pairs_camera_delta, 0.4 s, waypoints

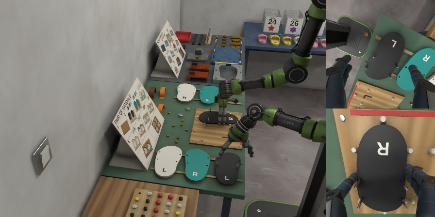R 330 46 1927, 1 83 55, -9 55 -83, 104, tips 0 -60 145, 12 60 147, -12 61 147. L 325 207 1523, 1 83 56, -99 9 -12, 126, tips 0 73 146, 12 -73 147, -12 -73 147. Base. Camera 1139, 0 -83 -56

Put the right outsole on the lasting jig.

R: position x=+0 y=+0 z=+0 rotation rx=+0.6 ry=-0.3 rz=-0.4 grip=+9 thumb thumb_x=+0 thumb_y=-6 thumb_z=+0 index index_x=+0 index_y=+5 index_z=+0 middle middle_x=+0 middle_y=+5 middle_z=+0 | L: position x=-19 y=+18 z=+39 rotation rx=+0.1 ry=+20.9 rz=+14.6 grip=-8 thumb thumb_x=+0 thumb_y=-3 thumb_z=+1 index index_x=+0 index_y=+2 index_z=+0 middle middle_x=+0 middle_y=+2 middle_z=+0 | base forward=+0 left=+0 turn_left=+0.0
